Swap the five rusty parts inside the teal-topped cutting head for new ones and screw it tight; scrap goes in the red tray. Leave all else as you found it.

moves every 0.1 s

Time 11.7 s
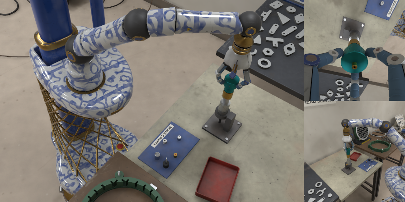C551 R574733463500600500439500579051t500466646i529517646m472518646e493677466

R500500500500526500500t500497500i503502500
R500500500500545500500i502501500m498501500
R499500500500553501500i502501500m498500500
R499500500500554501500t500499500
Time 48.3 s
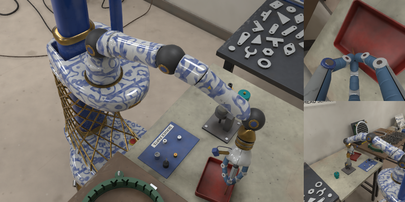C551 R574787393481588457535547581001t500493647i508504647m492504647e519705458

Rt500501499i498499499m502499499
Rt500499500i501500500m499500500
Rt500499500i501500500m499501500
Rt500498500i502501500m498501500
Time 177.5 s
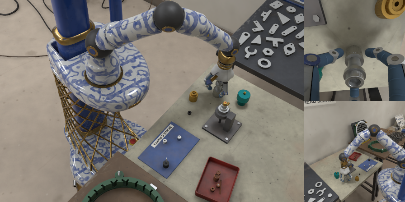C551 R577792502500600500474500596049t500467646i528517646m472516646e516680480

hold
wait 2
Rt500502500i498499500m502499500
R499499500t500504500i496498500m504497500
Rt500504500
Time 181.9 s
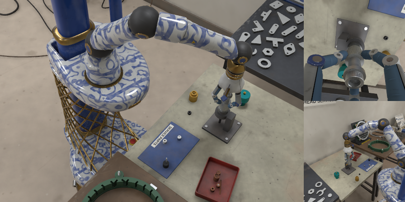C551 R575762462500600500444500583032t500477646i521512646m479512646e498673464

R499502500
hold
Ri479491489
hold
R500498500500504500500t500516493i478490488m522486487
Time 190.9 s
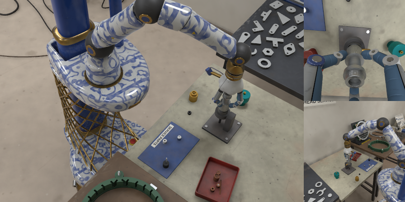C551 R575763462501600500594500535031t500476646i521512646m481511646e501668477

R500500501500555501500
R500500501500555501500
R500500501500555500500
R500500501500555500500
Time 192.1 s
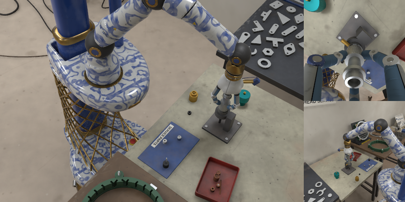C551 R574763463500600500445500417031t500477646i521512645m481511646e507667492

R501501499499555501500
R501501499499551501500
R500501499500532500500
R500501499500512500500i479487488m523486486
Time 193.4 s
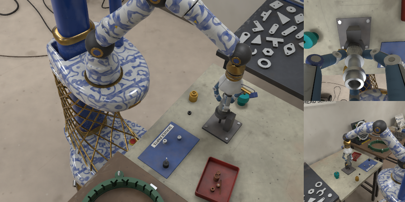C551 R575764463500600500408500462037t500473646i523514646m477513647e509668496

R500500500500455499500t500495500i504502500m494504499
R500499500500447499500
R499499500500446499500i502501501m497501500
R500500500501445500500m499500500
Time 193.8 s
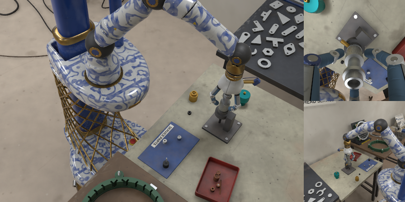C551 R575763463500600500462500407047t500469646i527516646m472516646e507667491

R500500500501445500500
R500500500500446499500m501500500
R499500501500446499500
R500499501500445500500
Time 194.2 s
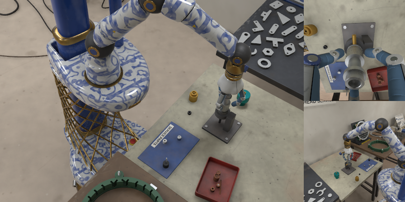C551 R575764463500600500543500410047t500469646i527516647m473516646e505667487

R501499500500445500500
R500500500501446500500
R499500500501446500500
R500500500501445499500
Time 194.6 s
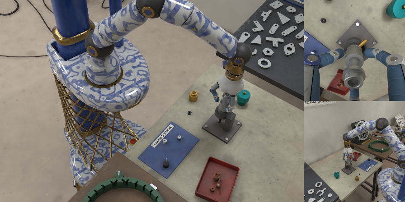C551 R575764463500600500592500461047t500469646i527516647m473516646e503667482

R500500500500445499500
R500499500500446499500
R500499500500446500500
R500500500500445500500
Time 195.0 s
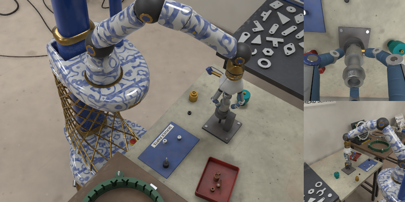C551 R575763463500600500586500551047t500469646i527516647m473516646e501668476

R500500500501445500500
R500500500501446499500
R500499500500446499500
R499499501500445499500
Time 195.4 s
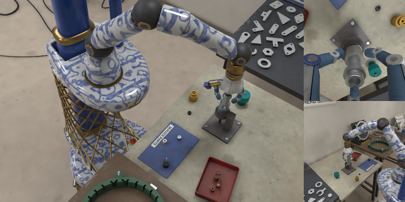C551 R575763463500600500520500598047t500469646i527516647m473516646e500670471

R500500501500445499500
R500500500500446499500
R500499500500450500500
R500500500500468500500
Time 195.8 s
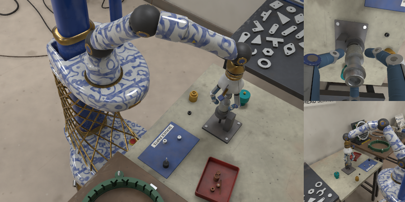C551 R575763462500600500447500585047t500469646i527516647m473516646e498672465

R500500500
hold
hold
Rt500502501i497498500m502499501
R500500500500500500500t500504501i495497500m504498501
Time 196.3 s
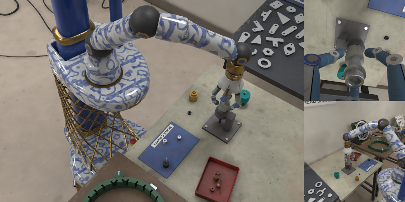C551 R575764463500600500444500583046t500469646i527516647m473516646e498673465

Rt500504500m504497500
Rt500506500i495497500m505497500
Rt500506500i495497500m505497500
Rt500505500i499500500m505497500
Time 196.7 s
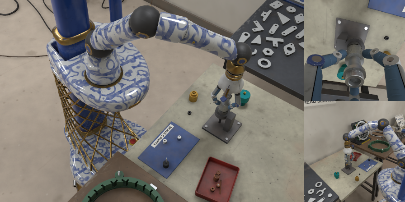C551 R575764463500600500444500583035t500474647i523513647m478513647e498673464

Rt500500499i500500499m505497499
Rt500506498i492495497m506496497
Rt500513494i483489492m514492492
Rt500517493i479488490m517490490
R500499500500504500500m517490491
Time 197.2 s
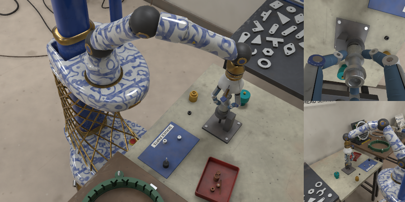C551 R575764463500600500444500583032t500476647i522512647m481512646e498673465

R500499500500523500500i481489491
R500500500500544500500t500515494
R500500500500554501500t500516493i480488490m517490491
R500500501500555501500t500518492i478487488m520488489
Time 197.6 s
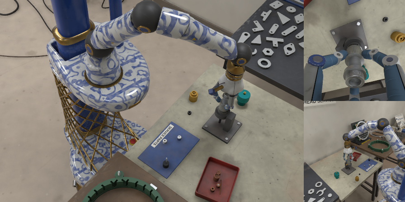C551 R575764462500600500506500600032t500476646i521512647m481511646e499671469

R499500501500555500500t500520491i476485486m522487487
R499500501500555500500t500521491i475485486m523487487
R500500501500555501500
R500500501500555501500
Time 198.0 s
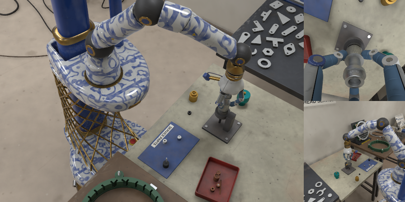C551 R575764462500600500578500562031t500476647i521512646m480511646e501669474

R500500501500555501500
R500500501500555501500
R500500501500555501500
R500500501500555500500
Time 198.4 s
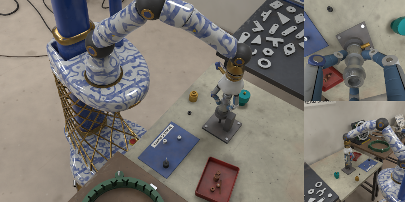C551 R575764462500600500599500484031t500476647i520512646m480511646e503668480

R500500501500555500500
R500500501500556501500e503499508
R500501501500555501500
R500501501500555501500
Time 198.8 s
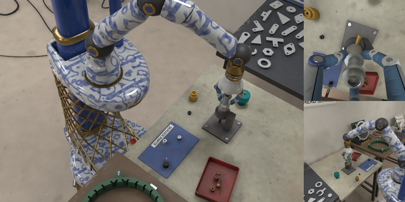C551 R575764462500600500554500416031t500476647i520513646m480511646e504667484

R500501501500555501500
R500501501499555500500i477484486m524487486
R501501501499555500500
R501501500500555501500
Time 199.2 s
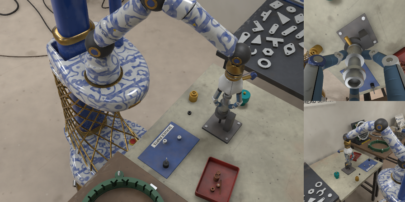C551 R574764463500600500473500404031t500477647i521513646m480511646e506667489

R501501500500555501500
R501501500500555500500
R500501500500555500500
R500501499500552501500
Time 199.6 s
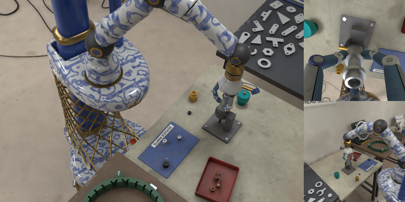C551 R575764463500600500411501454031t500477647i521512646m480511646e508667494

R501501499499532501500
R500501499499511500500
R500501499500502500500
hold
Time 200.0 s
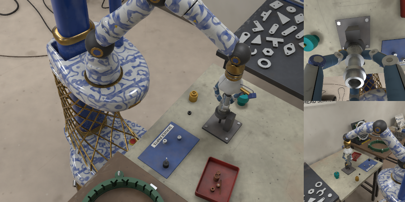C551 R575764463500600500404500473031t500477647i521513646m480512646e508668496

hold
R500500500500500500500
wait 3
R500500499500499500500t500517492i480485489m521489489
R500501499500498500500t500507497i491493496m509495496
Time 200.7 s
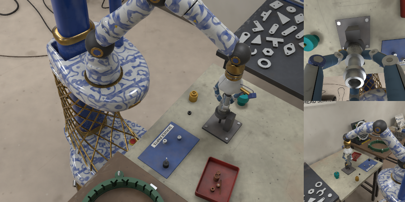C551 R575764463500600500404500472031t500477647i521513646m480511646e508668496

Rt500499500i501500500m500501500
Rt500499500i501500500m499501500
R500501499500498500500t500499500i502501500m499501500
R500501499500493500500t500498500i502501500m499501500
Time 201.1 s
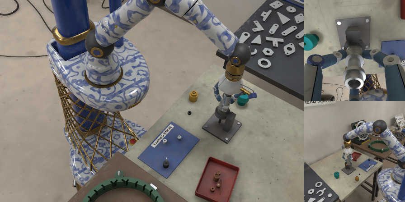C551 R575764463500600500405500469036t500474647i522514647m477513647e508668496

R500500500500475500500t500496500i504502500m497502500
R500500500500457500500t500493500i504502500m495503500
R500499500500450500500t500495500
R500499500501448500500t500498500i502501500
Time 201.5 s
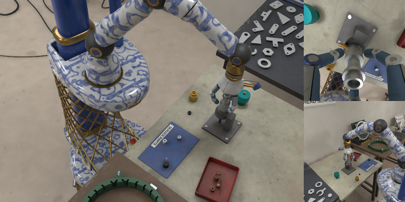C551 R575764463500600500441500419046t500468647i526516647m473515647e507667493

R500500501501448500500m499501500
R500500500501448499500i501500500
R500500500500448499500
R500500500500449499500
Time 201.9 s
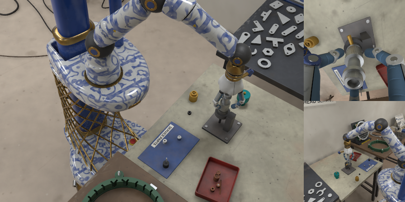C551 R575764463500600500516500401047t500469647i527516647m473516647e505667488

R500500501501448500500
R500499500501448500500
R500499500500448499500
R500500501500448499500
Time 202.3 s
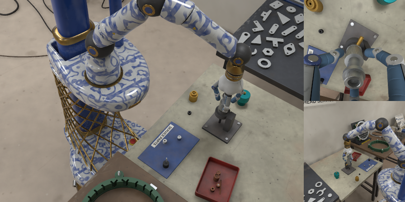C551 R575764463500600500582500442047t500469647i527516647m473516647e504667483

R500500500500448500500
R500500500500449500500
R500499500501449500500
R499499500501448500500
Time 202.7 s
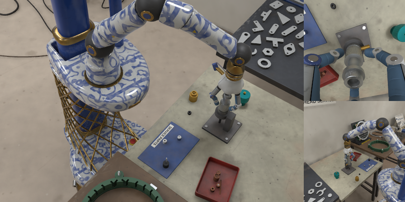C551 R575764463500600500599500517047t500469647i527516647m473516647e502668478

R500500500500448499500
R500500500500448499500
R500500500500448500500
R500500500500449500500
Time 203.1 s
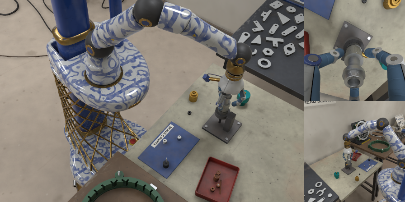C551 R575764463500600500557500582047t500469647i527516647m473516647e501669473

R500499500500449499500
R499499500501452499500
R500500500500470500500
R500500500500489500500
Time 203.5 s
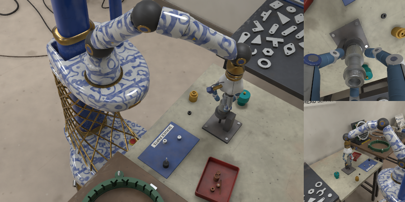C551 R575764463500600500505500600047t500469647i527516647m473516647e499671469

hold
hold
Rt500504500i497498500m503498500
Rt500506500i495497500m505497500
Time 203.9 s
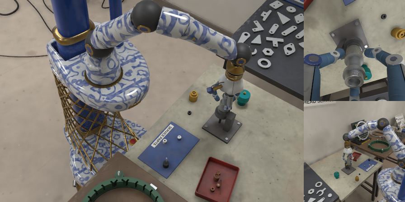C551 R575764463500600500504500600046t500469647i527516647m473516647e499671469

Rt500506500
Rt500506500i495497500m505497500
Rt500501500i495497500m505497500
Ri495497500m505497500
Rt500507498i494496498m506496498
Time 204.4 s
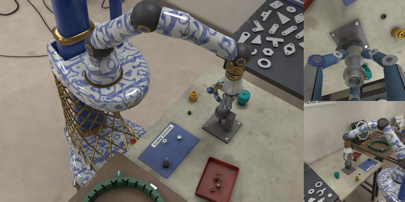C551 R575764463500600500505500600034t500474647i521512648m479512647e499671469

Rt500518492i481489490m518490490
Rt500528486i470483480m529484480
Rt500530484i467481476m532481476
R500499501500504500500
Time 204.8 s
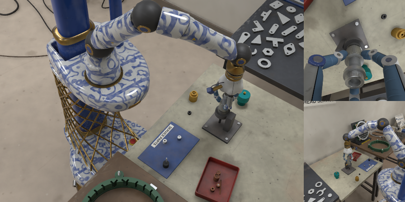C551 R575764462500600500506500600030t500477646i520512646m480511646e499671469

R500499501500523500500t500528485m531482478
R500499500500543500500
R500499500500551501500
R500500501500553501500
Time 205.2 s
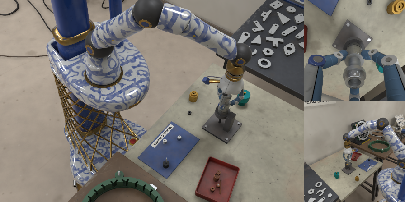C551 R575764462500600500563500578030t500477646i520511646m481512646e501669472

R500500501500554500500
R500500501500554500500
R500500500500553501500
R500500500500553501500
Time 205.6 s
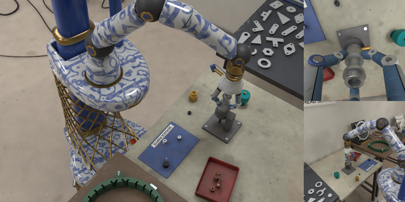C551 R575764462500600500600500507030t500477646i520511646m481512646e502668478

R500500501500553501500
R500500501500553500500
R500500501500554500500
R500500501500554501500
